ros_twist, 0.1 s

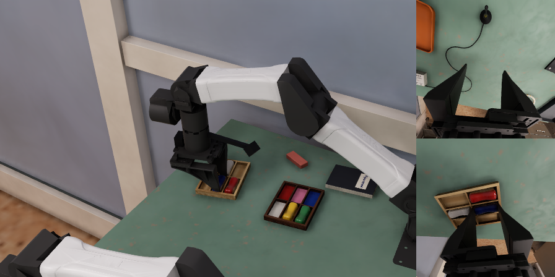R 501 -278 26, -1 0 -100, -14 99 0, 49. L 398 296 114, -5 0 -100, -3 100 0, 75. Camera -78 725 1002, 41 -69 -60, -89 -45 -9

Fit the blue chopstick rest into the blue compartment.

right_twist: {linear: {x: 0.009, y: 0.001, z: 0.025}, angular: {x: 0.00, y: -0.02, z: 0.00}}
right_gripper: {position: 0.044}
left_twist: {linear: {x: 0.000, y: 0.000, z: 0.000}, angular: {x: 0.00, y: 0.00, z: 0.00}}
left_gripper: {position: 0.075}
